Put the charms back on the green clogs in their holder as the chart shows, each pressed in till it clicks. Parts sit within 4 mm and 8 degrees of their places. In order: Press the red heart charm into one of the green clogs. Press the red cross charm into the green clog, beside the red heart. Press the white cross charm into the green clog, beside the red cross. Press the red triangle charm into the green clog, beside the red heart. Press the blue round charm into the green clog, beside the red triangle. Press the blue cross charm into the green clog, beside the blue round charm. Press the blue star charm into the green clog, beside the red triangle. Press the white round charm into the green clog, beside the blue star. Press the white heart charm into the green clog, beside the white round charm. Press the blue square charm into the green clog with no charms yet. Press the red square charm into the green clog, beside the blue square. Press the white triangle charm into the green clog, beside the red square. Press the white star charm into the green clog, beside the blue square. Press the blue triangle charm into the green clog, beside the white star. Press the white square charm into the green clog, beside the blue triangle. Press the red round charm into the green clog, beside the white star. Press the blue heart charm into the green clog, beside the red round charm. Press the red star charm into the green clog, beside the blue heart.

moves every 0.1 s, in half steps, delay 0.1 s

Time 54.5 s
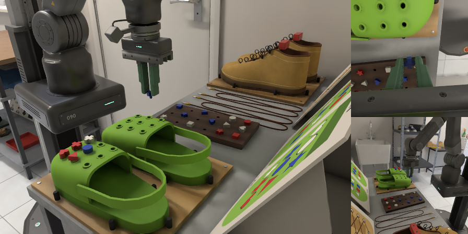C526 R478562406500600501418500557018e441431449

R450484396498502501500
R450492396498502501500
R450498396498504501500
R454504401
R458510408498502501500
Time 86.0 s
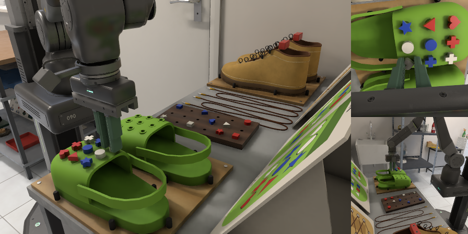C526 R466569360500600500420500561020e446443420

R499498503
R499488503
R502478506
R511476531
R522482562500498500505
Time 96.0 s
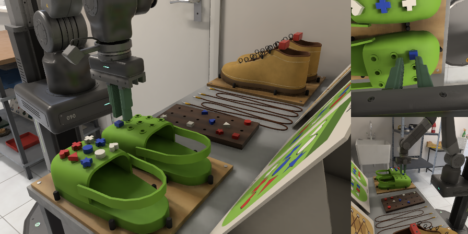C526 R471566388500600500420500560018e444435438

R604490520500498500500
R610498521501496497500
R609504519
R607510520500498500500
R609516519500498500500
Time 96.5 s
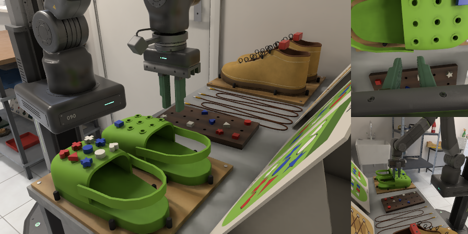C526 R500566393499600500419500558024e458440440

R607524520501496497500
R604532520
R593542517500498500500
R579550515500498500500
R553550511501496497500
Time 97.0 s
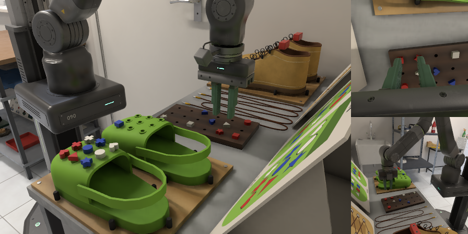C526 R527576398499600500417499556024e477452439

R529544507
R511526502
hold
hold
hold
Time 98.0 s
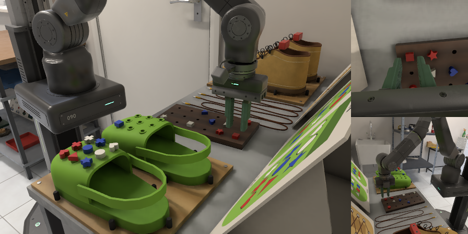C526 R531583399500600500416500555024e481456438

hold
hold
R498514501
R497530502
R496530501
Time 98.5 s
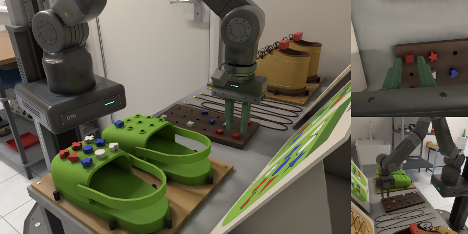C526 R531586399500600500416500555024e483458438

R497518499
R498508501
R498502501
hold
R497498499500500500475
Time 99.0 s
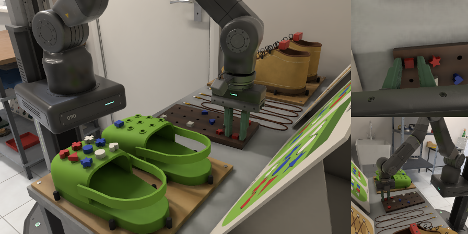C526 R531589399500600500416500555024e484459437

hold
hold
hold
hold
hold
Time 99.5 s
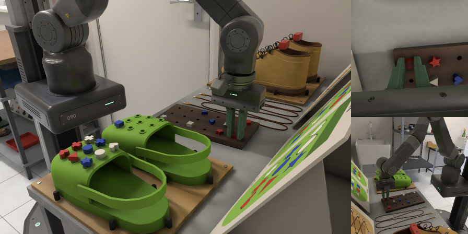C526 R531589399500600500416500555014e484459437

R498496501
R498484501
R497470499
R487450499
R472434497500502500500
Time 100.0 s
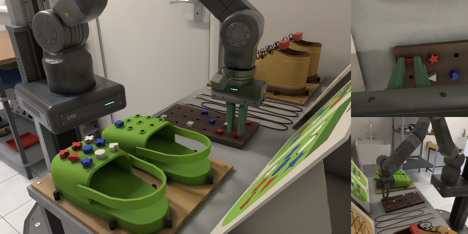C526 R530583399500600500416500555014e481456438

R446428495
R423434493500502500500
R408444491498504501500
R401456491
R396466492501502502500
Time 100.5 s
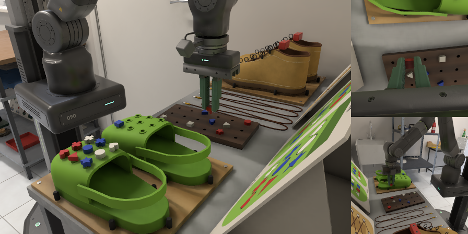C526 R510567397500600500418501557014e462442441

R394474491501502502500
R392482490501504502500
R392488490
R396496492498502501500
R404502492498502501500
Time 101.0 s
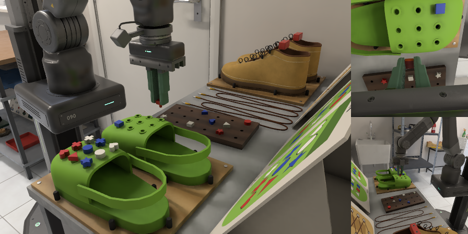C526 R482563394500600500419500559014e446434443

R422508494498504501500
R445510496
R470508498
hold
hold
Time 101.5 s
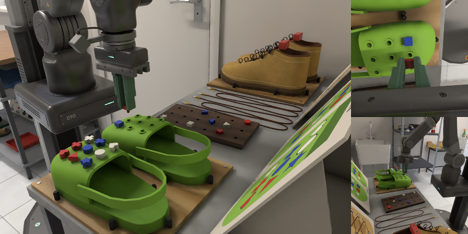C526 R469565393500600500420500560014e441433442

hold
hold
hold
hold
R500500500
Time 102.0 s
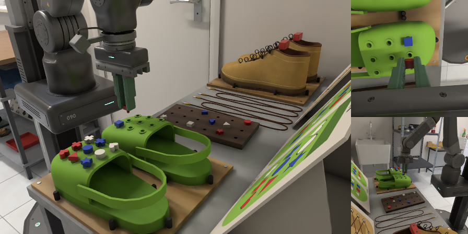C526 R469565393500600500420500560014e441433442

hold
hold
hold
R498514501
R498530501
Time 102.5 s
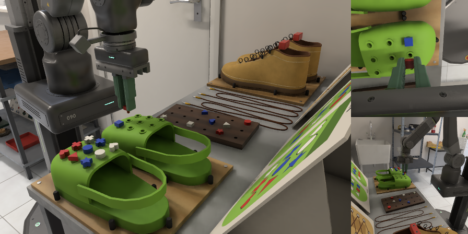C526 R469566393500600499420500560014e442433441

R497532499
R498526501
R498522501
R500518500
R500516500
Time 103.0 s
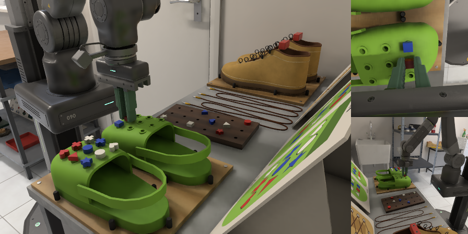C526 R469571393500600499420500560014e446435438

R500514500
R500504500
R500494500
R498492501
hold
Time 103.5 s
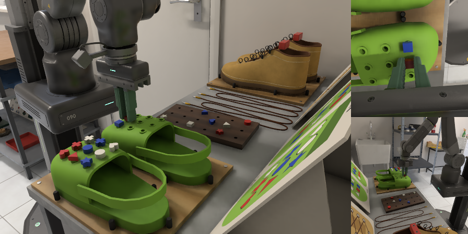C526 R469571393500600500420500560013e445435438

hold
hold
R500500500
R500504500500500500510
R498504501500500500505
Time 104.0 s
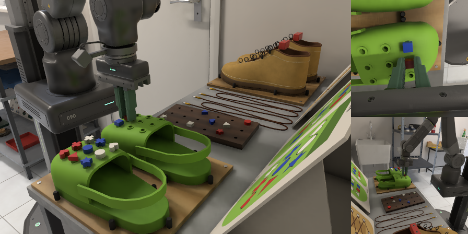C526 R469571393500600500420500560013e445435438

hold
hold
hold
hold
R500496500
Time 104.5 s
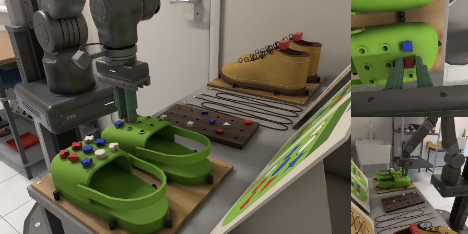C526 R469572393500600500420500560018e445435438

R500488500
R504478502
R527476511
R555478521500498500508
R581488528
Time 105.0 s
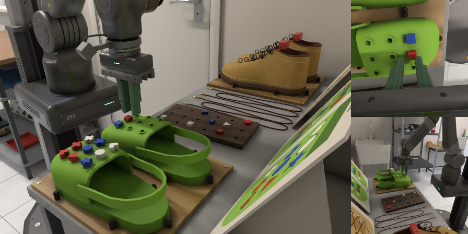C526 R475567395500600500420500560018e445434442

R593494532502498499500
R597502534502496499500
R597506534
R597512534
R596516532499498498500
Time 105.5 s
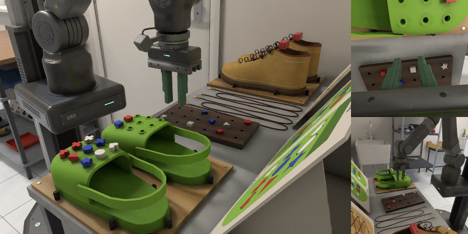C526 R501568403499600500419499558026e458438445

R595522531501496497500
R590528531502496499500
R582538530
R573544526501498497500
R550546517501496497500
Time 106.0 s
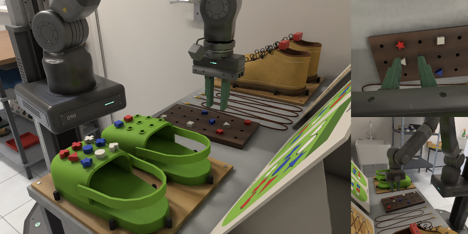C526 R524577411500600500417500556026e475448446

R525542510
R509524503
R501506502
hold
hold
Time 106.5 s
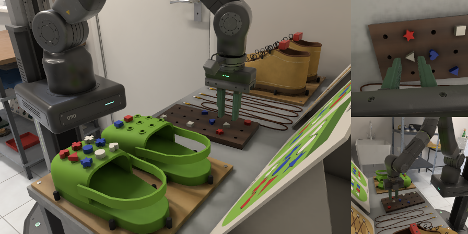C526 R528583413500600500416500555026e480452446

hold
hold
R497498499
hold
R497498499
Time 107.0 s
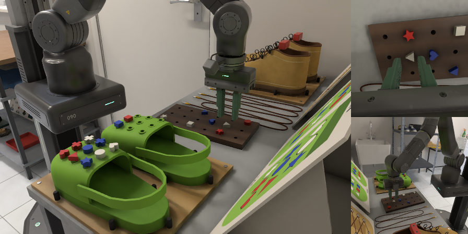C526 R528583413500600500416500555026e480452446

hold
hold
R498514501
R498530501
R498530501
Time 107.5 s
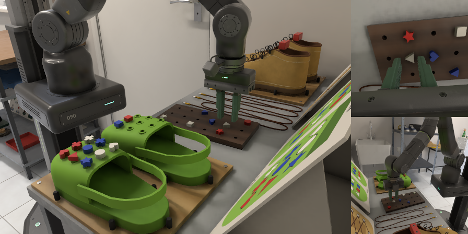C526 R528586413500600500416500555026e482454445

R497518499
R497508499
hold
R498498501
R498498501500500500473
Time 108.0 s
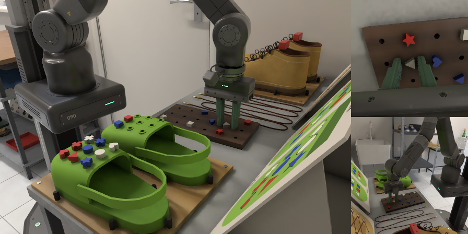C526 R528589412500600500416500555026e483456445

hold
hold
hold
hold
hold
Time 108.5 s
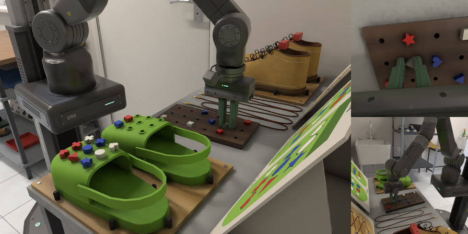C526 R528589413500600500416500555015e483456445

R498496501
R498484501
R496470501
R488452496
R477438494500502500500
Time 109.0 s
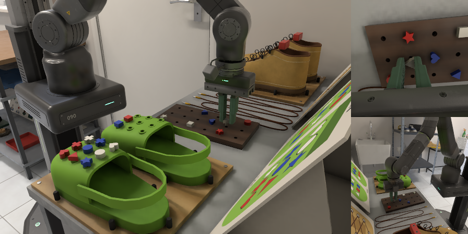C526 R527583412500600500416500555015e480452446

R455432489
R434434484500504500500
R421444478
R414454478498502501500
R408466477498502501500
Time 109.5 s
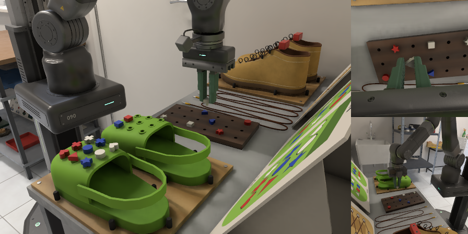C526 R510567408501600500418501557015e462440447

R405474476501504502500
R402482476501504502500
R402486476
R408494477498502501500
R415500477498504501500
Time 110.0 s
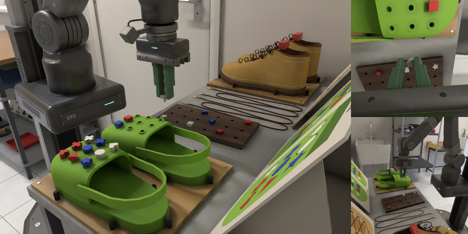C526 R485563401500600500419500559015e446433446

R431508483
R449512488498502501500
R474508493
R492502498
R498500501500500500500
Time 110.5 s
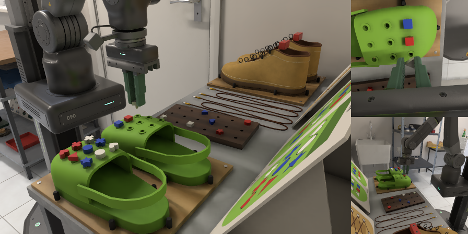C526 R474565398500600499420500561015e442432445

hold
R500502500
R500514500
R500528500
R498532501
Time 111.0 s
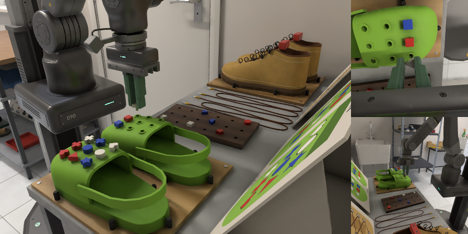C526 R474568398500600500420500561015e445434443

R500526500
R498522501
R498518501
R498516501
R498514501
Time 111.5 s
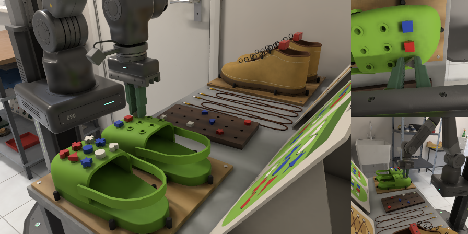C526 R474572398500600500420500560015e448435441

R498504501
R498494501
R498492501
hold
hold
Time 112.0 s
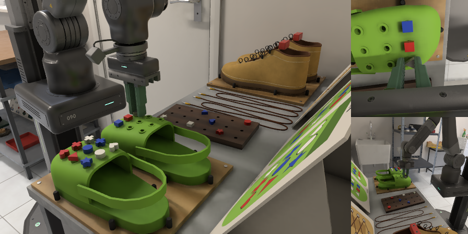C526 R474571398500600500420500561015e447435441

hold
R498500501
R498504501500500500510
R498502501500500500505
hold
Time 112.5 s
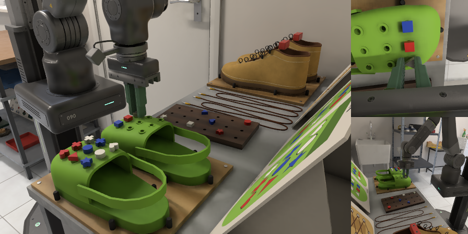C526 R474572398500600500420500560016e447435441

hold
hold
R498488501
R501478504
R508474523
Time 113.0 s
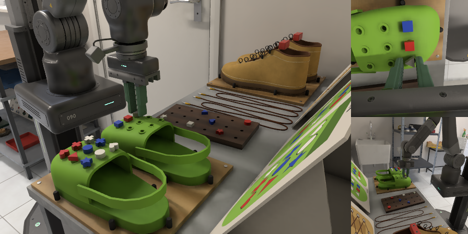C526 R474569399500600500420500561020e445434442

R521478546500498500509
R530490567500496500500
R535506578500496500500
R536522579500496500500
R531534576502496499500
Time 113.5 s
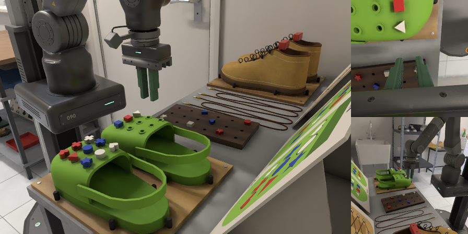C526 R482569416500600499419500558020e447432452

R528546563502496499500
R523554552502496499500
R515552533502496499500
R505542516502496499500
R501524504
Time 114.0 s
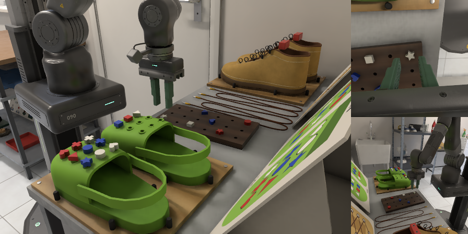C526 R487581427500600500417500555029e460438453

hold
R498500501
hold
hold
hold
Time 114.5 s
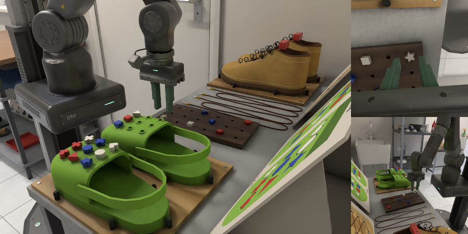C526 R487583427500600500416500555029e462439453

R498516501
R498532501
R500530500
R497518499
R497508499
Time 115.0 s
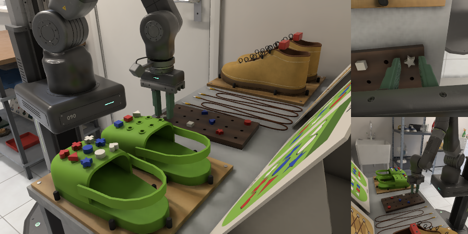C526 R487588427500600500416500555029e467442451

hold
hold
R500498500499500498471
hold
R498500501
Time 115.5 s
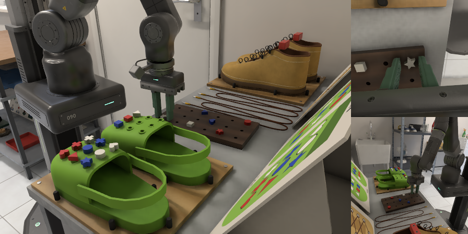C526 R487589427501600500416501555029e468442451

hold
hold
hold
R498496501
R498486501
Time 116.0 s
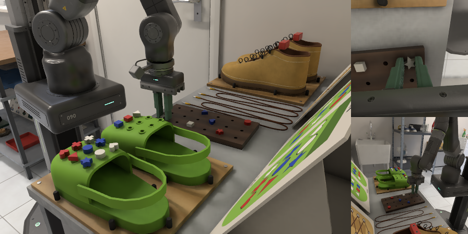C526 R487588427501600500416501555017e468442451

R497470499
R494448492
R492430481500502500500
R485422459
R478424438498504501500
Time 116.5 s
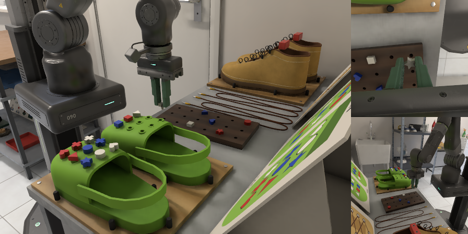C526 R486574423501600500417501556017e452434453

R471434421
R469448410499504503500
R469464403
R467476399498504501500
R465490401
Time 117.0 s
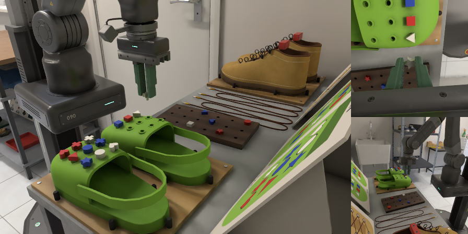C526 R478561399500600500419500558017e442432447

R468500408500504500500
R475510426
R482516447498502501500
R490512473
hold
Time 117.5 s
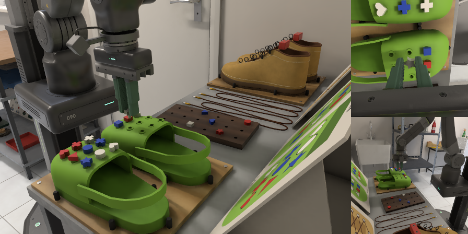C526 R472563382500600500420500560017e443435436

R498500501
hold
hold
hold
R501500502
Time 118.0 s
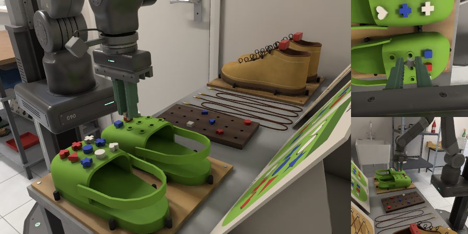C526 R472563382500600500420500560017e443435436

R502500503
hold
hold
hold
R498514501
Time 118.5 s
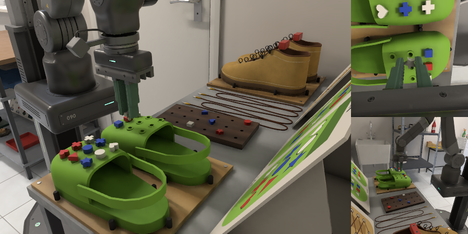C526 R472564382500600500420500560017e443435436

R498528501
R498532501
R498526501
R499522503
R499518503
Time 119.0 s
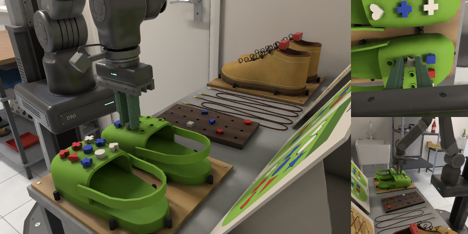C526 R472570382500600500420500560017e447438432

R499516503
R499514503
R499504503
R499494503
R499492503
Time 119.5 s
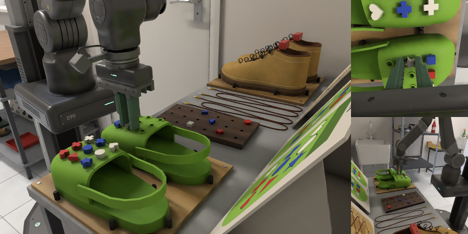C526 R472570382500600500420500560017e447438433

hold
hold
hold
R498500501
R498504501500502500510
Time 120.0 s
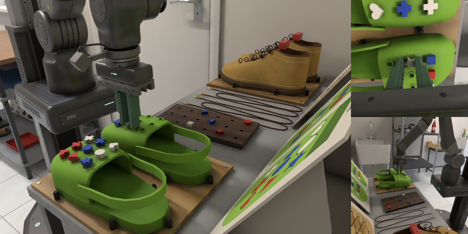C526 R472570382500600499420500560017e447438433

R499504503500502500505
hold
hold
hold
hold
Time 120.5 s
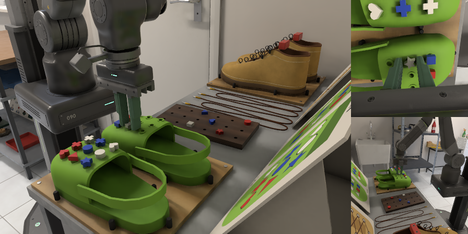C526 R472570382500600499421500561022e447438432

R498496501
R498488501
R503478505
R519476526500498500500
R540480550500496500504
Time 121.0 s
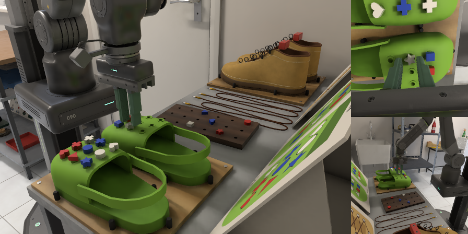C526 R474567384500600499420500560022e446436436

R558486570
R569494582500498500500
R571502585502498499500
R572508584502496499500
R572512584
